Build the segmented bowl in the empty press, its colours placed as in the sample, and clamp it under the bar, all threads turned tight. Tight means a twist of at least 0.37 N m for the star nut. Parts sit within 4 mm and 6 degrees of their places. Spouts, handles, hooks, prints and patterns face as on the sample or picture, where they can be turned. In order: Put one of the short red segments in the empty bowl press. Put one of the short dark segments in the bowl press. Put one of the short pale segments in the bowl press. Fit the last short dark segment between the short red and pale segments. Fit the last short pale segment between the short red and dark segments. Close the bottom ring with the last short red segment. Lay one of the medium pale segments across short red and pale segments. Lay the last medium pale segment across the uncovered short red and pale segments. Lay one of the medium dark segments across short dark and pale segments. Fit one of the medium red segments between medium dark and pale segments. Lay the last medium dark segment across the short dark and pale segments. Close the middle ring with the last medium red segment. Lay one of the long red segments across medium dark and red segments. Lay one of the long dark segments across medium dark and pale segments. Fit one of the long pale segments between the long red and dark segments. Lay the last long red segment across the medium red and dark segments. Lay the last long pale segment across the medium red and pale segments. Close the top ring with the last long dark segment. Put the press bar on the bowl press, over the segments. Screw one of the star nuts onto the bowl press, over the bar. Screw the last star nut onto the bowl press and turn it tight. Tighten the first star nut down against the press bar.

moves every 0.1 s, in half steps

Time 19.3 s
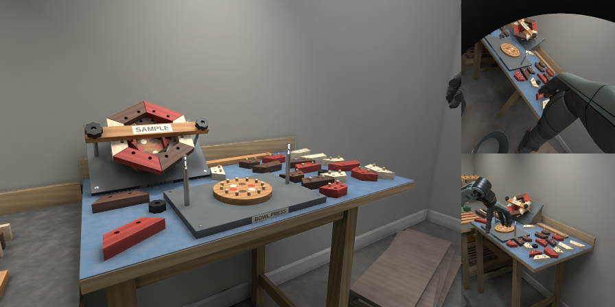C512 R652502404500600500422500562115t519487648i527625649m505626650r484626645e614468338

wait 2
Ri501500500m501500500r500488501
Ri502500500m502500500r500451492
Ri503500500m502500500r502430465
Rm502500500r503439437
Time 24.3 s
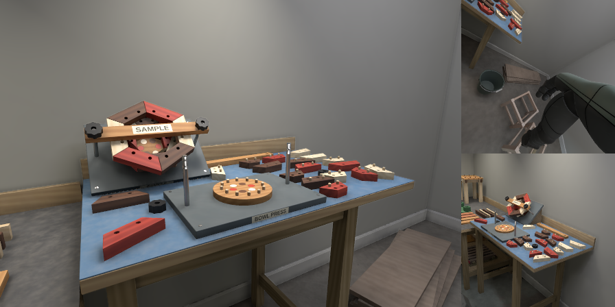C512 R707507298526597500505499600089t520501649i530608650m508611650r487548580e621488286

R449522593503490485500t500511500i501490500m500489500
R448522591503490487500t500511500i500489500m500489500
R446524592503488487500t500511500i500495500m500489500
R446524590504488489500t500503500i500495500m500495500
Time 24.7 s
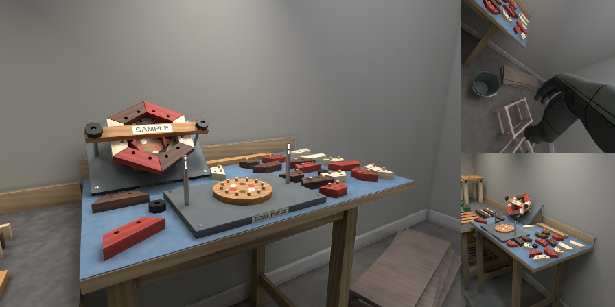C512 R696512319536593504496498600063t520515649i531595650m508597650r487548580e605496295

R445524588504488489500t500503500m500496500
R442524588505488491500t500503500
R440524588505488493500t500507499i499497499m500496499r500500498
R440524585505488493500t499500500i500499500m500499500r500500499
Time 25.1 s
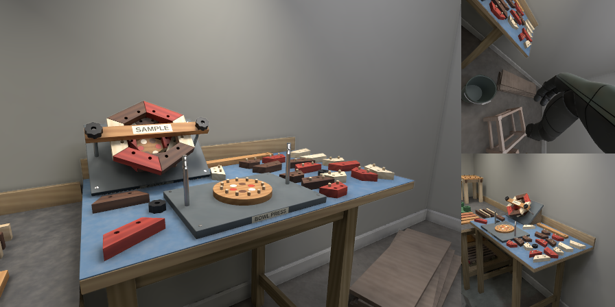C512 R684517339542590509487496599055t520519649i531593650m508593650r487548580e590499299

R439524583505488493500t500502500i500499500m500499500
R436524583505488496500t500499500i500501500m500501500r500500501
R435524581503488497500i500501500
R432526578504488499500t500499500
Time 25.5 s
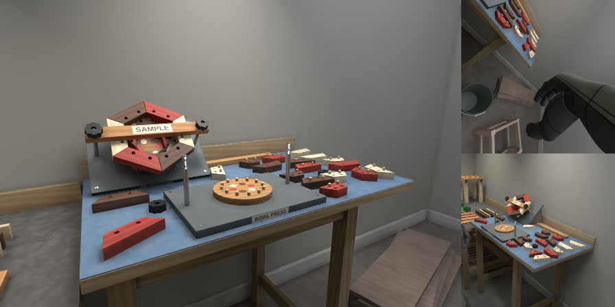C512 R669522357545588514479495598054t519520648i531592650m508593649r487548580e577500299

R430526575504488502500
R427526575504488502500
R425524573504488502500
R424524572502488506500
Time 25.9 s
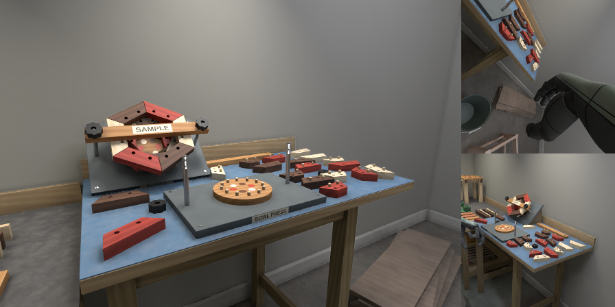C512 R653528374543588520470493595055t519519649i531593650m508593649r487548580e569500296

R425526569502488506500
R422526566501488507500
R419526565500488510500
R418526564500488510500
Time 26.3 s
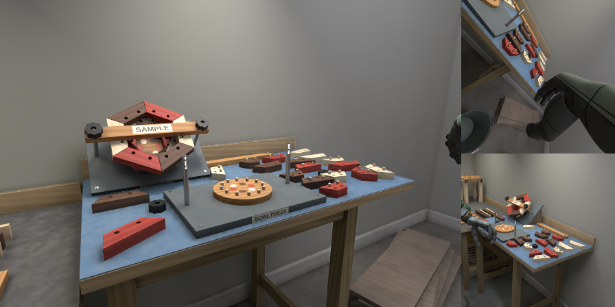C512 R635533389536590523463492592055t519519649i531593650m508593649r487548580e568500293

R417526562500486510500
R415526561500486513500
R417524560499488514500
R416526558497488515500
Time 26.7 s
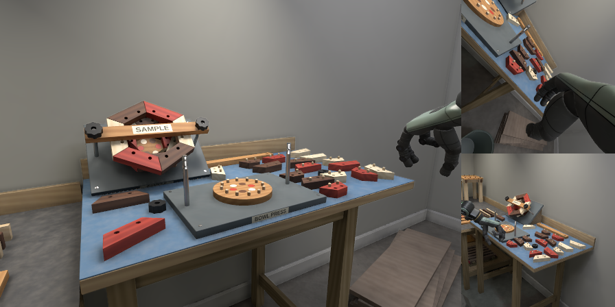C512 R616539403527593524455490589055t519519649i531593650m508593649r487548580e571500294

R414526556495488517500
R414526556495488517500
R414526556494488518500
R416524555492488519500
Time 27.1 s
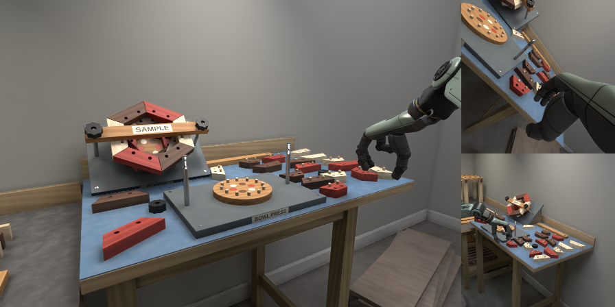C512 R596545415514597521448489585055t519519649i531593650m508593649r487548580e575500300

R421524551491488520500
R430524544491490520500
R442520537491492520500
R457516530491494518500
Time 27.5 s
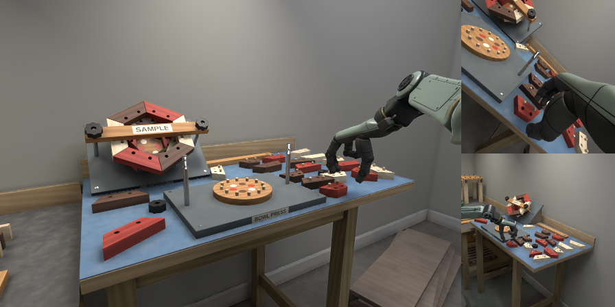C512 R579550424499599515444487582055t519519649i531593650m508593649r487548580e578500311

R469512522493496513500
R486508511496496508500
R497502503
R501498502501500502500
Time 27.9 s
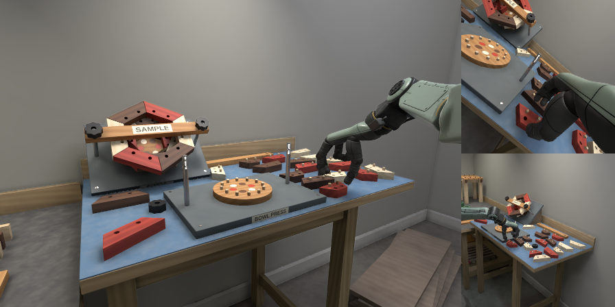C512 R575552427492599511442487580055t519519649i531593650m508593649r487548580e579499316

hold
hold
R503506497
R505510493
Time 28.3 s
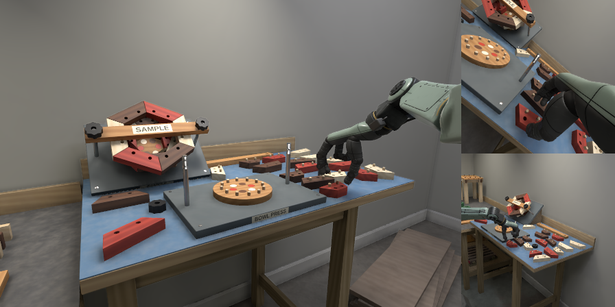C512 R575553427492599511442486580055t519519649i531593650m508593649r487548580e579499316

R505516493
R505520496
R503530497
R502538499
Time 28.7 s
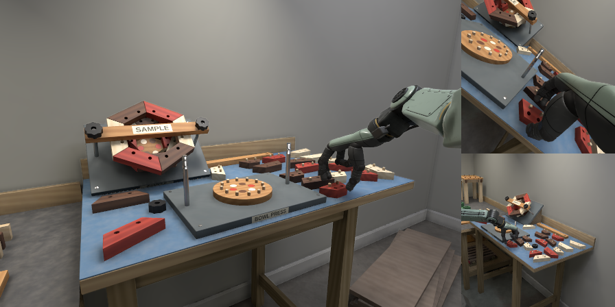C512 R576558426492599511442486581055t519519649i531593650m508593649r487548580e579499315

R500530500
R500518500
hold
hold
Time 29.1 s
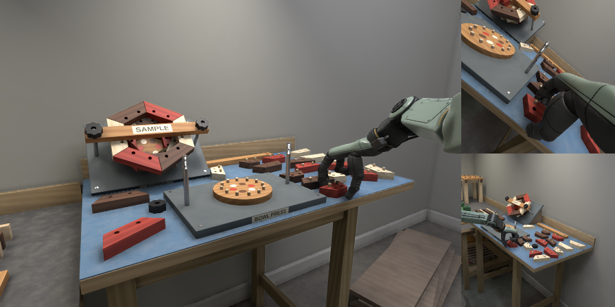C512 R576562426492599511442486580055t519519649i531593650m508593649r487548580e579499316

R500500500
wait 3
Rt500504500i500497500m500497500
Rt500505500i500495500m500496500
Rt500505500m500496500
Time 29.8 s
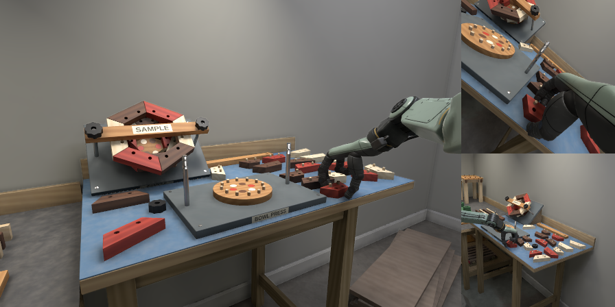C512 R576562426492599511442486581049t519522649i531590650m508590649r487548580e579499316

Rt500504500i500495500m500496500
Rt500504500i500495500m500496500
Rm500496500
Rt500504500i500495500m500496500
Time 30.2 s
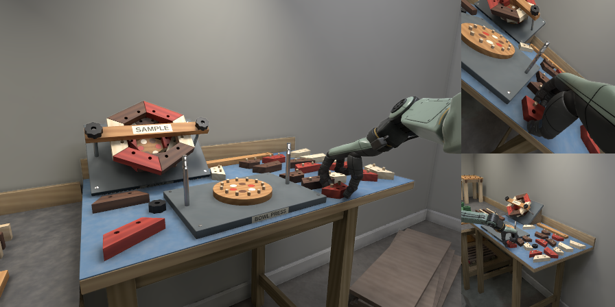C512 R576562426492599511442486581041t519525649i531585650m508586650r487548580e579499316

Rt500499500i500501500m500499500
Rt501514497i499494498m500495498r500500498
Rt503530492i498487497m500488496r500500496
Rt504541485i498480494m500482493
Rt504539486r500500496
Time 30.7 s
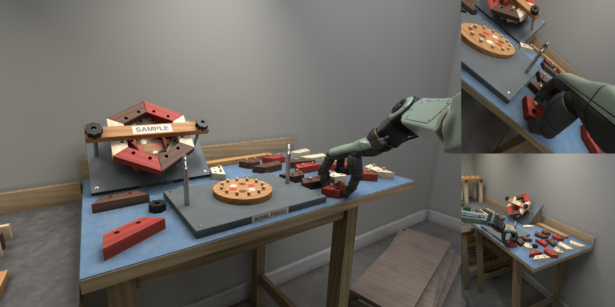C512 R576562426492599511442486581037t520529648i530584650m508585649r487548577e579499316

R495486497500498500500t504539486i498478494m499481493r500500497
R484464493500492500500r500500497
R465454482500480500500r500500497
R442458470500468500500i498479494r500501497
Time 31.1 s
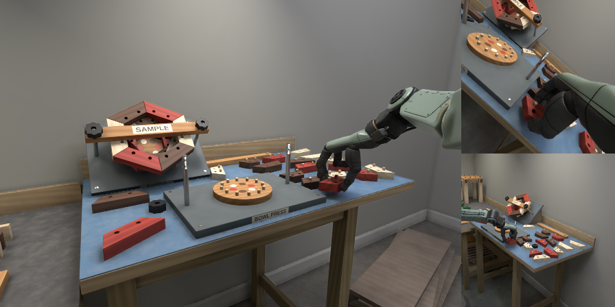C512 R572556424491599511436486576036t520529648i531584650m508584649r487548573e578499315

R424466464500458500500
R414472461498454501500r500501497
R411474464498452501500
R410476465498450501500
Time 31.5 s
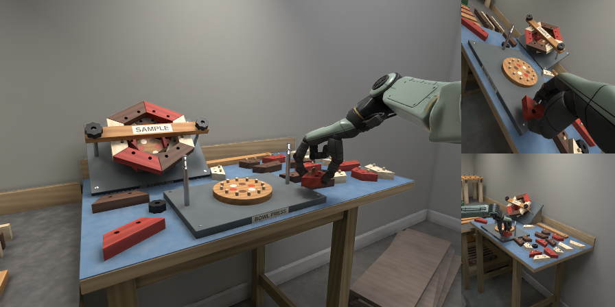C512 R554549415489599508415487551036t520528648i531583650m508584649r487550569e577499315

R406478470498448501500r499501498
R403480476498448501500
R402484481498448501500
R399486487500448503500
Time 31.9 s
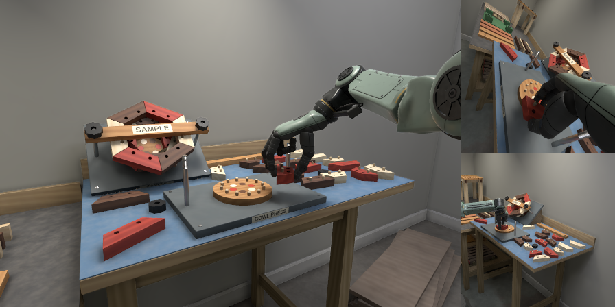C512 R533545409488599503402487514036t520529648i531583650m508584649r486551567e573497323

R398488492498450504500
R399494497498450501500
R403498501498452501500
R410502503498456501500
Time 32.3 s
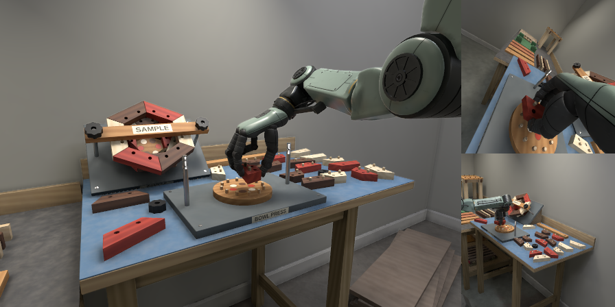C512 R511544408487599497404487476036t520529648i531583650m508584649r486551567e565492338

R424510505500464503500
R441516504500470503500
R457516501500478500500
R471516503500486500500
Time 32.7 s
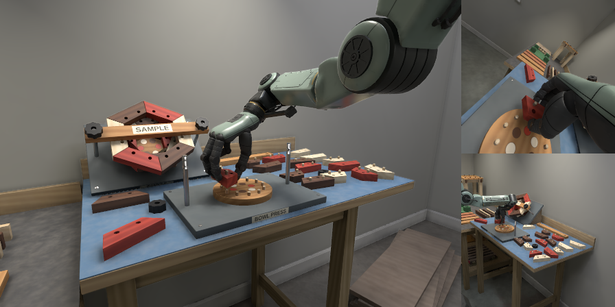C512 R497547409488599493412487454036t520528648i531583650m508584649r486551567e556484351

R486512501
R494504499501498502500
R499500498
hold
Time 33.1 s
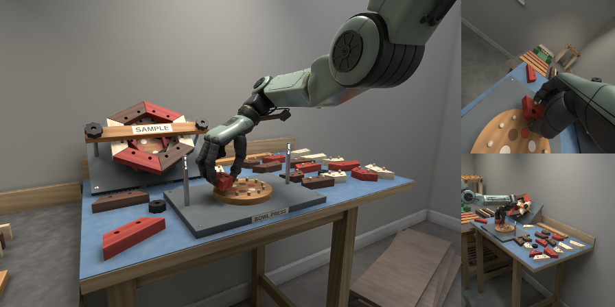C512 R495548409488599493414486451036t520528648i531583650m508584649r486551567e555483352

hold
hold
R503502500502504499500
R504506499500506497500
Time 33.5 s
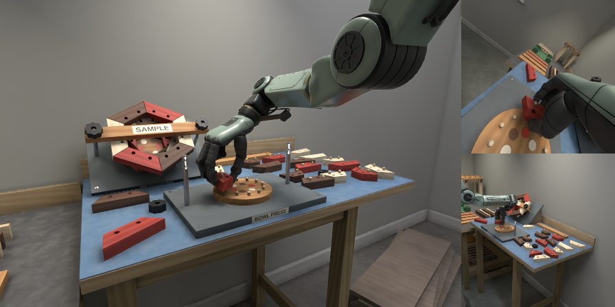C512 R495549409489599494413487453036t520528648i531583650m508584649r486551567e555483352

R503506497
R500506500
R500508500
R501508502
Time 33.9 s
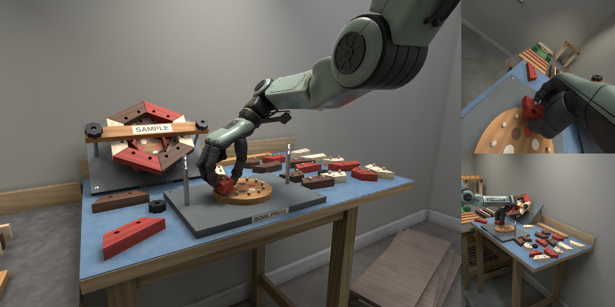C512 R495551409489599494412487453036t520528648i531583650m508584649r486551567e555484351

R501512502
R501514502
R503518500502500499500
R504516502
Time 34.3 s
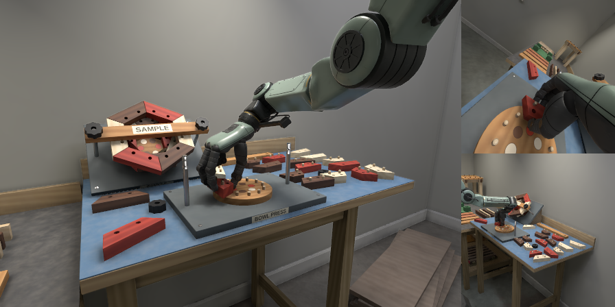C512 R495553409489599494412488453036t520529648i531584650m508585649r486551567e555483352

R504510502
hold
R504508502
hold
Rt503530491i498484496m499485496r500501500
R504504502t501510498i499494499m500495499
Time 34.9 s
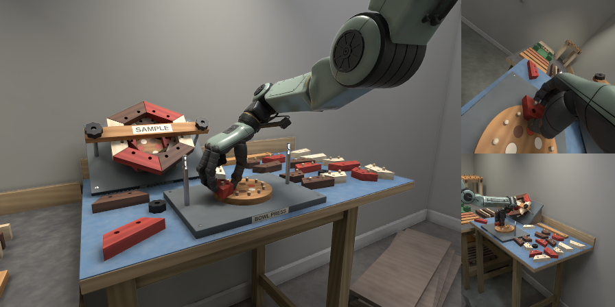C512 R495553409489599494412488453037t520529648i531584650m508585649r486551567e555483352

R504502502t500499500i500500501m500499500r500499500
Ri500501500m500500499r500499500
R504502502t500499500m500500499
R503500500t500499500i500500499m500500499
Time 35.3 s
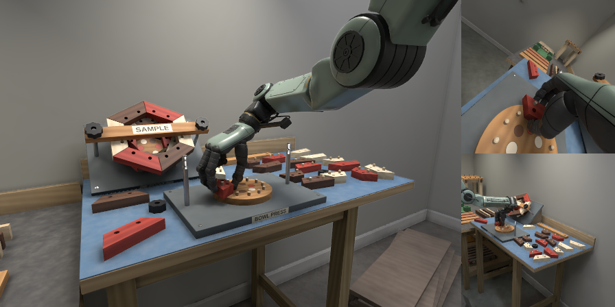C512 R495554409489599494412488453041t520528648i531587650m508588649r486550567e555483352

R503498500t500497500i500501500m500501500
Rt500492500i500505499m500505500r500499504
R500494500t500492500i499507499m500508500r501499506
R500472503500502500500i499507499m500508500r501499506
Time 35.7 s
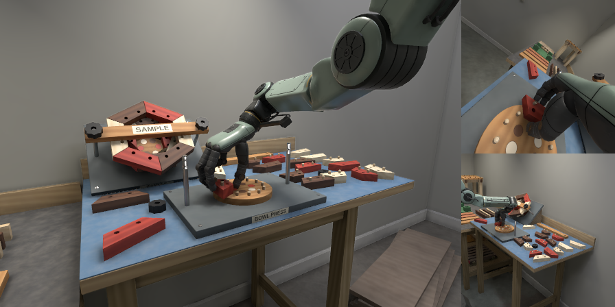C512 R496552409489599494412488454054t520520648i531593649m508595649r486549572e555483352

R503452510500506500500i499502500m500503500r500499507
R510456528500516500500i500499501m500498501r500499506
R517470550500526497500m500496501r500500505
R528480573500538497500m500497500
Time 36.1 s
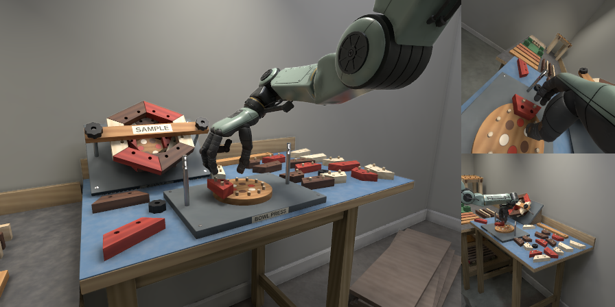C512 R498544417490599496406489468056t520519648i531594650m508594650r487549579e557483352

R536486589500550497500i500499500r500500501
R544490593502556496500
R551488588502556496500
R558486581501558494500
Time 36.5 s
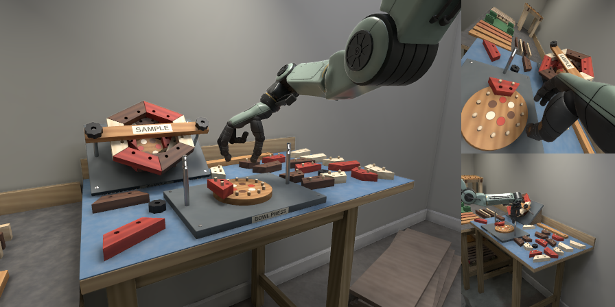C512 R509541437492600500401492509055t520519648i531593650m508593650r487548579e561482356

R566486575501558494500
R574488563501558494500
R581490553501558494500
R589498544501556494500
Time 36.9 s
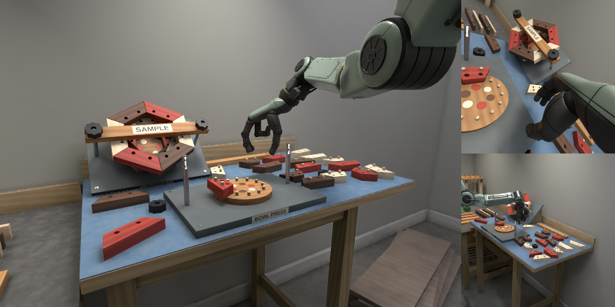C512 R526538451496600501414496551055t520519648i531593650m508593650r487548579e567484354

R593506535499556496500
R591526527499552496500
R585544519499546496500
R573546513499538496500
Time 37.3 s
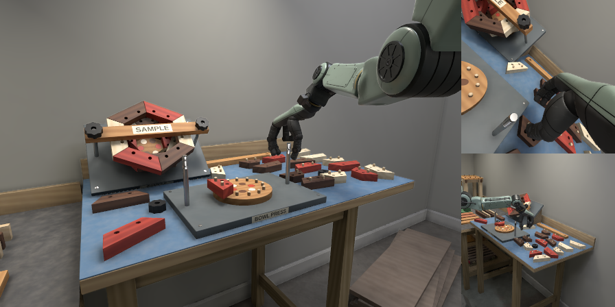C512 R545544457499600501439499579055t520519648i531593650m508593650r487548579e572486350

R559544509499530496500
R543536506500522497500
R528528503500514497500
R516516500499508498500
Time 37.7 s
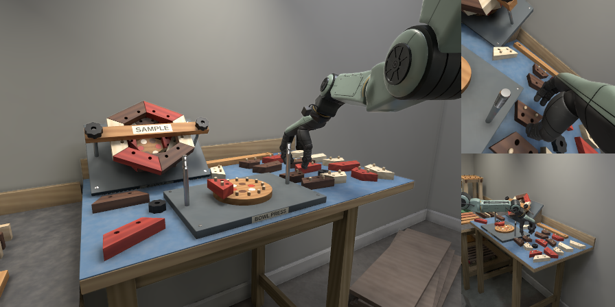C512 R554552458500600500452500588055t520519648i531593650m508593650r487548579e574487349

R504506499
hold
hold
R497506503
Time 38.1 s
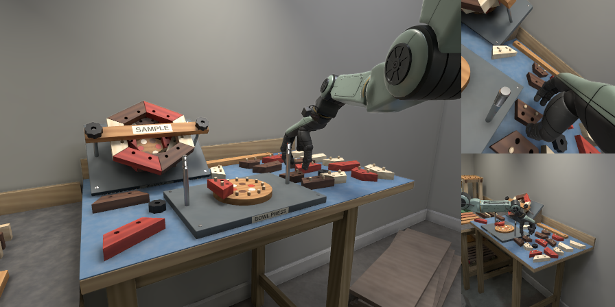C512 R554552458500600500452500588055t520519648i531593650m508593650r487548579e574487348

R497512505502498499500
R497518505
R497522505500498500500
R497530503
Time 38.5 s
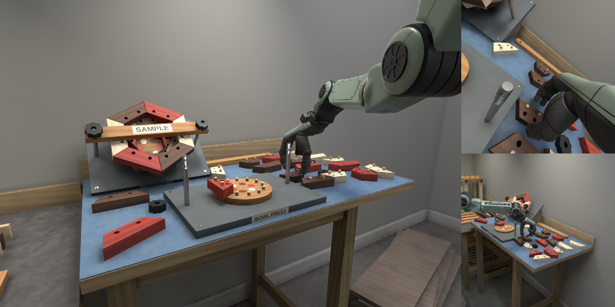C512 R553557460500600500451500587055t520519648i531593650m508593650r487548579e574486350

R500536500
R500532500
R500518500
R500508500
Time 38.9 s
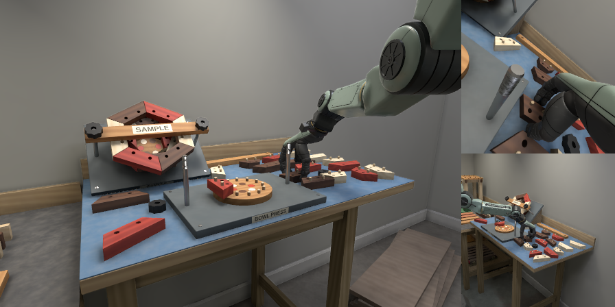C512 R553562459500600500451500587055t520519648i531593650m508593650r487548579e573485352

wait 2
Rt500501500i500498500m500499500
Rt500505500i500495500m500495500
Ri500495500
Ri500495500m500495500
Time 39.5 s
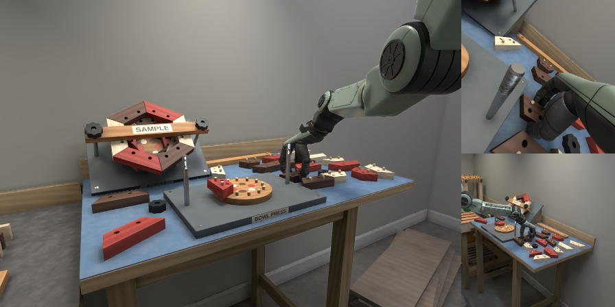C512 R553562460500600500451500587048t520522648i531589650m508589650r487548579e574485352

Rt499503500i500495500m500495500
Rt499503500i500495500
Rt500503500i500495500m500496500
Rt500499500i500495500m500495500
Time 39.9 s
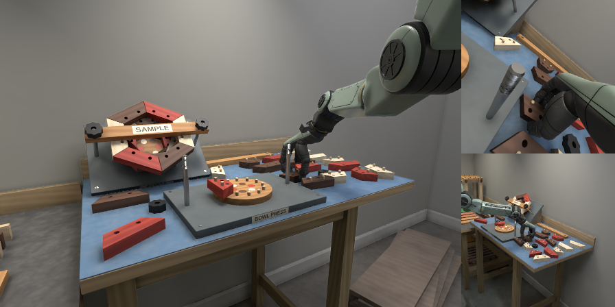C512 R553562459500600500451500587041t519524648i531584650m508585650r487548579e574485352

Rt501500500i500499500m499500500
Rt501516497i499493498m500495498r500500499
Rt503533491i498487496m499489495r500500496
Rt504542486i498481494m499482493
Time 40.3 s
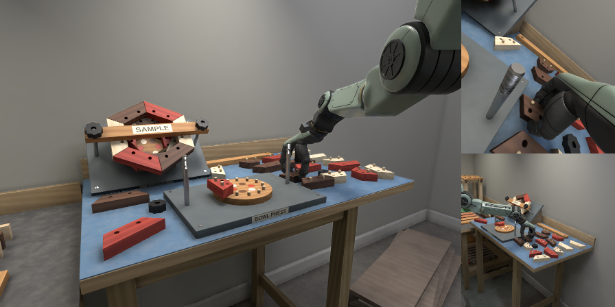C512 R553563459500600500451500587037t519526648i531582650m508583649r487548578e574485352

R500496500i498480494r500500496
R496476498i498479494m500480493r500500497
R489458499500502500500r500500497
R472458497500508500500r500501497
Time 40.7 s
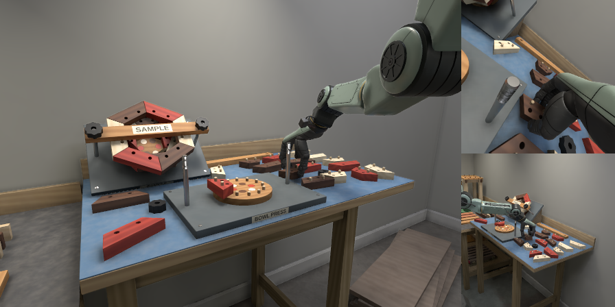C512 R552558460501600500452500587036t519527648i531582650m508583649r487549573e573486350

R450466492500514500500
R430472487500518500500t504540486r500501497
R416476483500522500500
R412478474500526500500r500501497
